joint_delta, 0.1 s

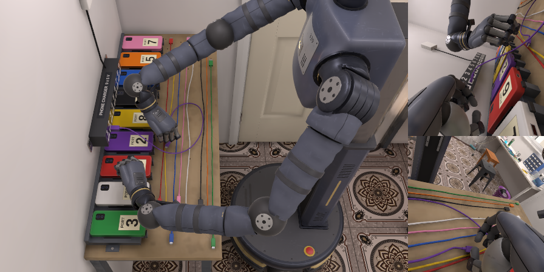R joints 55 -4 -58 35 79 -92 -111, 512 29 36, 0 1 -100, -79 61 0, 2, tips 18 34 107, 19 59 107, 7 43 74, -10 40 66, -22 39 60. L joints 31 35 -39 61 136 -48 -135, 632 195 80, 64 -42 -64, 2 85 -53, 1, tips 17 -35 106, 18 -58 108, 6 -43 74, -10 -40 66, -21 -39 59. Torso joints 820. Base. Camera 368 805 1144, 2 -58 -82, -100 -3 0

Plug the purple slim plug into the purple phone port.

R504507461493537517449501t500500500i500500500m500500500r500500500l500500500 L500500500500500500500499t500500500i500500500m500500500r500500500l500500500 B500500500
